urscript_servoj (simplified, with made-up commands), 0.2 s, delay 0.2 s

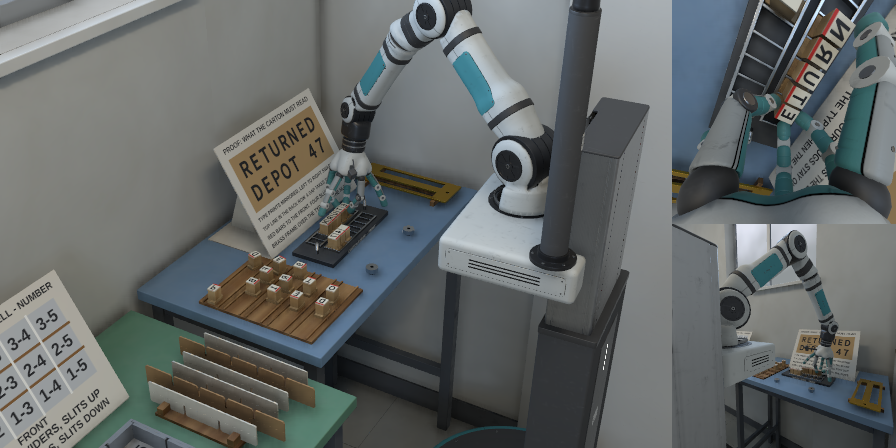R joints 21 40 106 19 38 -10, 555 -135 50, 4 20 -98, 90 -44 -5, 25, tips 0 -20 147, 99 -32 139, 13 18 148, -11 15 145, -99 -32 140. Torso joints 754. Base. Camera -392 1678 1220, 41 -76 -51, -88 -47 -1
servoj([0.3643, 0.6929, 1.8437, 0.3245, 0.6640, -0.1668])
rq_move(215)
set_thumb([0.000, -0.020, 0.147])
set_index([0.099, -0.032, 0.139])
set_middle([0.013, 0.018, 0.148])
set_ring([-0.011, 0.015, 0.145])
set_little([-0.099, -0.032, 0.140])
set_torso([0.754])
set_base([0.000, 0.000, 0.0000])

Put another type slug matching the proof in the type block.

rq_move(200)
set_thumb([0.000, -0.026, 0.146])
set_index([0.110, -0.036, 0.131])
set_middle([0.015, 0.021, 0.146])
set_ring([-0.015, 0.020, 0.146])
set_little([-0.112, -0.036, 0.130])
